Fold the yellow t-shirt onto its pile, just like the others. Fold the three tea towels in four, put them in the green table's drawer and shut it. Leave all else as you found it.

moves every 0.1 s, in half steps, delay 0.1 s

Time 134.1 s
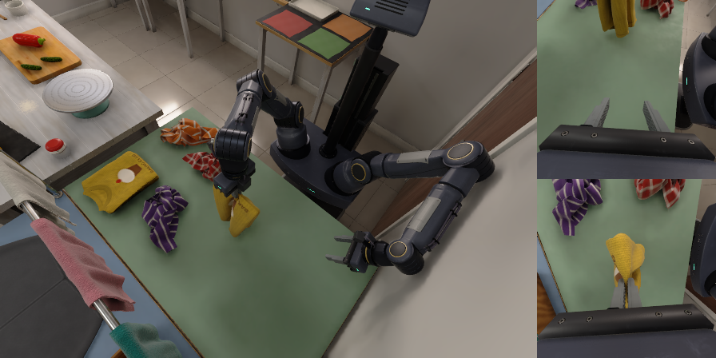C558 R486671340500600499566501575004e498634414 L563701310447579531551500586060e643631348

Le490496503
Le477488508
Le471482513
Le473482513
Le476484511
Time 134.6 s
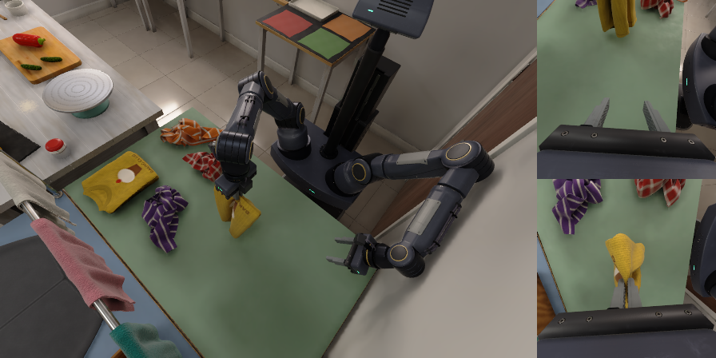C558 R487671339500600500566500575004e498634414 L564702309446578532551500586060e638628350

Le477486508
Le477488508
Le479490507
Le481492506
Le481492506
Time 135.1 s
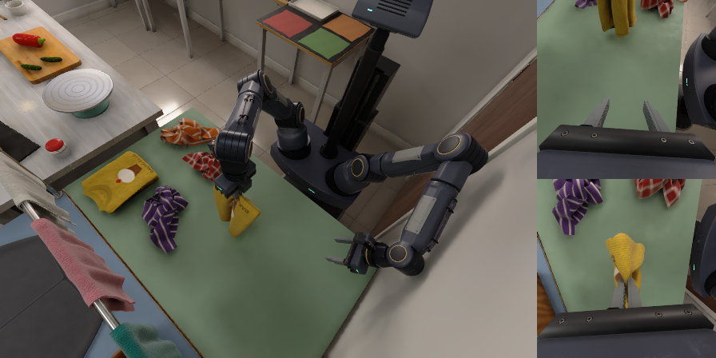C558 R486671339500600500566500575004e497634414 L564702309446578532551500586060e632625352

hold
Le482494505
hold
hold
hold
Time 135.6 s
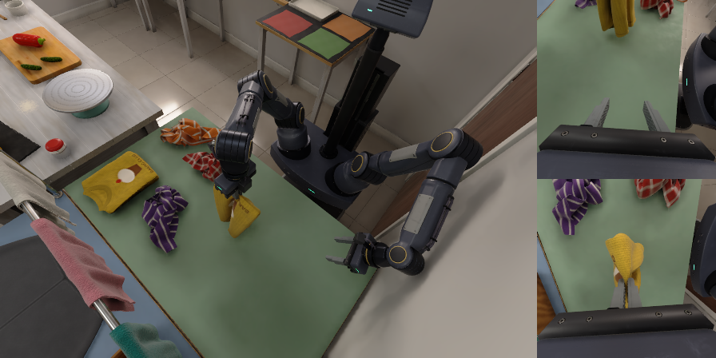C558 R486671339500600500566500575004e497634414 L564702309446578532551500586060e629624354

hold
hold
hold
L484500520497500495500
L467502536495500491500
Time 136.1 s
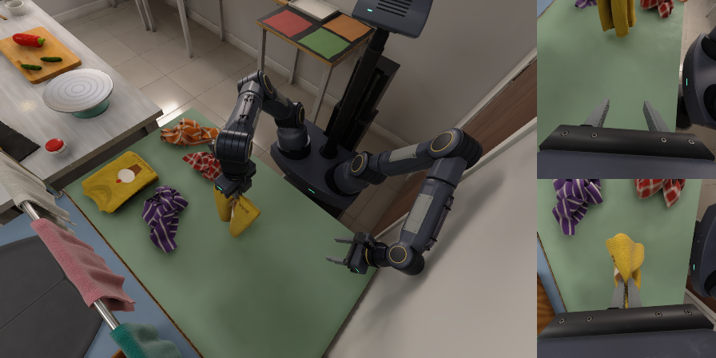C558 R486671339500600500566500575004e497634414 L564702309447578532551500586060e629623354

L457502546494500489500
L460502544494500489500
L460502544492500489500
L458502543492502489500
L458502543492502489500
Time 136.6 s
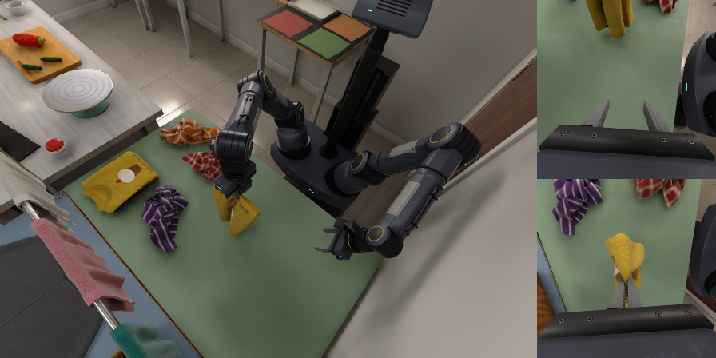C558 R486671339500600500566500575004e497634414 L553703320455585527551500586060e628622357

L462502539494500489500
L477500529
L491498512499500498500
hold
L501498502
